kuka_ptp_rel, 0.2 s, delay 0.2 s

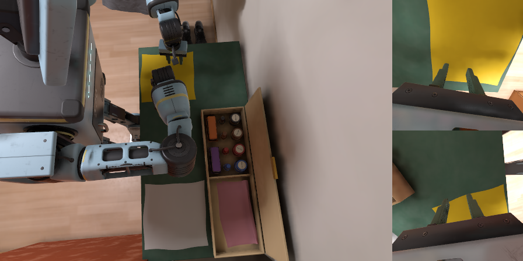R joints 99 5 -109 106 -100 73 22, 316 40 74, 0 0 -100, -99 14 0, 42. L joints 99 54 -110 126 73 -72 -23, 346 230 75, 0 0 -100, -99 15 0, 42. Torso joints 491. Base. Camera 399 -365 1039, 2 27 -96, 100 -7 0

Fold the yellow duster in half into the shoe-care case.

SET_base({forward 0.0, left 0.0, turn_left 0.81})
